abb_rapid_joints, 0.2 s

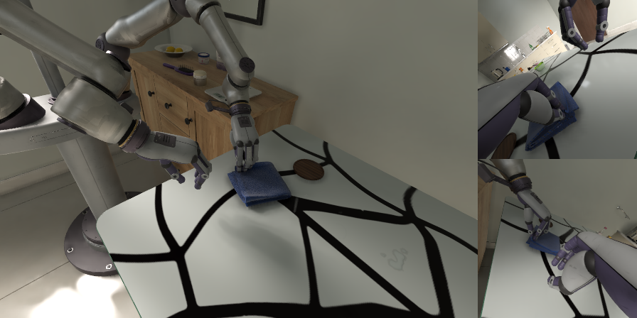R joints -23 61 64 20 25 -48, 649 88 95, 5 18 -98, 62 76 17, 22, tips 16 32 137, 24 70 138, 6 71 138, -14 72 134. L joints 12 49 78 54 21 -96, 658 262 36, 21 -13 -97, -84 48 -24, 0, tips 16 -45 138, 23 -58 139, 5 -57 139, -12 -52 134. Camera 990 -129 476, -51 59 -63, 71 70 7
T_ROB_R: MoveAbsJ [-22.7,60.9,64.4,20.5,25.2,-47.8], vmax, fine, tool0;
T_ROB_R: g_MoveTo 22.0;
T_ROB_R: Set_thumb [16.5,32.1,136.7];
T_ROB_R: Set_index [24.2,70.3,137.6];
T_ROB_R: Set_middle [5.5,71.1,137.8];
T_ROB_R: Set_ring [-13.6,71.8,134.1];
T_ROB_L: MoveAbsJ [11.9,48.6,77.9,54.0,20.9,-95.6], vmax, fine, tool0;
T_ROB_L: g_MoveTo 0.0;
T_ROB_L: Set_thumb [16.1,-45.2,137.7];
T_ROB_L: Set_index [22.9,-57.9,138.9];
T_ROB_L: Set_middle [5.5,-56.7,138.7];
T_ROB_L: Set_ring [-11.9,-52.4,134.2];

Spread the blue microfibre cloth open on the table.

T_ROB_R: g_MoveTo 22.7;
T_ROB_R: Set_thumb [16.7,31.4,137.1];
T_ROB_R: Set_index [24.2,70.7,137.4];
T_ROB_R: Set_middle [5.5,71.5,138.0];
T_ROB_R: Set_ring [-14.1,71.7,134.1];
T_ROB_L: MoveAbsJ [10.9,47.1,78.0,50.5,21.0,-91.1], vmax, fine, tool0;
T_ROB_L: Set_thumb [21.2,-85.2,117.2];
T_ROB_L: Set_index [21.0,-32.2,127.0];
T_ROB_L: Set_middle [5.5,-44.0,131.4];
T_ROB_L: Set_ring [-11.4,-52.2,134.1];
